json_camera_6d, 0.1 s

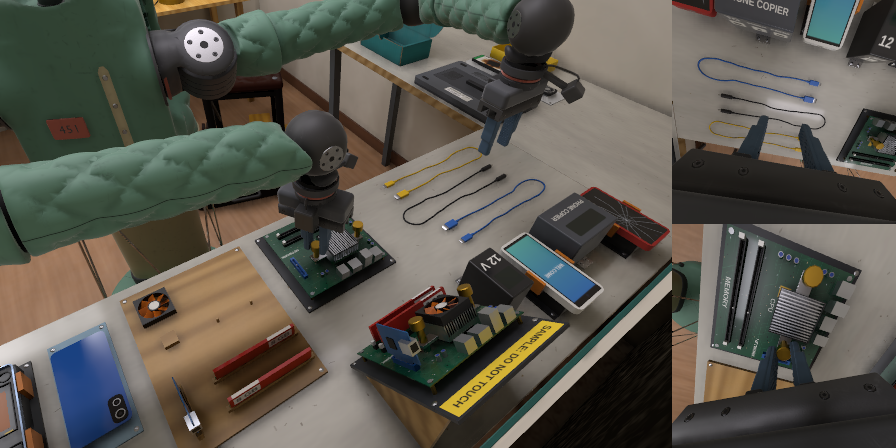R -34 35 695, -3 70 72, 92 30 -25, 18. L 293 -150 739, -4 70 71, -81 40 -43, 44. Camera 583, 3 -70 -71
{"right": {"position": [-0.034, 0.035, 0.695], "rotation": [0.387, -0.653, 0.651, 0.922, 0.296, -0.251], "gripper": 0.018}, "left": {"position": [0.293, -0.150, 0.739], "rotation": [0.581, 0.596, -0.554, -0.813, 0.395, -0.427], "gripper": 0.044}}

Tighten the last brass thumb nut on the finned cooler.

{"right": {"position": [-0.034, 0.035, 0.695], "rotation": [0.763, -0.447, 0.466, 0.645, 0.560, -0.520], "gripper": 0.010}, "left": {"position": [0.294, -0.150, 0.739], "rotation": [0.581, 0.596, -0.554, -0.813, 0.396, -0.426], "gripper": 0.044}}
